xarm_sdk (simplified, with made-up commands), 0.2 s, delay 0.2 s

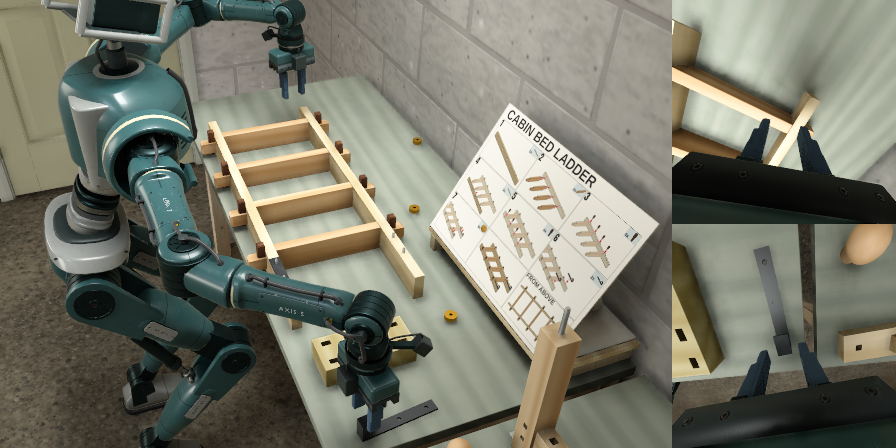R 271 -747 60, 0 0 -100, 11 -99 0, 40. L 460 221 133, 0 0 -100, 97 25 0, 39. Base. Camera -19 -1388 964, 28 75 -60, 94 -35 0
right.set_servo_cartesian([270.7, -747.4, 59.9, -179.9, -0.1, 6.5])
right.set_gripper_position(308)
left.set_servo_cartesian([460.4, 220.9, 133.2, 179.8, 0.2, 104.2])
left.set_gripper_position(302)
base.move(0.0, 0.0, 0.0)

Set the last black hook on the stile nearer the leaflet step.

right.set_servo_cartesian([270.7, -746.8, 28.5, -179.8, -0.1, 6.0])
left.set_servo_cartesian([460.7, 220.5, 132.9, 179.9, 0.2, 104.2])
base.move(-0.1, 0.2, 0.0)
